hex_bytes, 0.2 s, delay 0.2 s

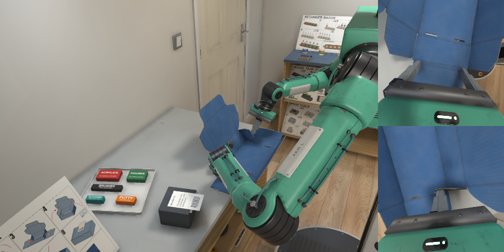R 252 759 1176, -39 91 -11, -79 -27 55, 0. L 116 812 898, 24 89 40, 85 0 -52, 104. Base. Camera 1649, -4 52 86, 100 7 0

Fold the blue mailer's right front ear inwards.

73A5ED7338D581F829FFF8058028008008008000D9800800800
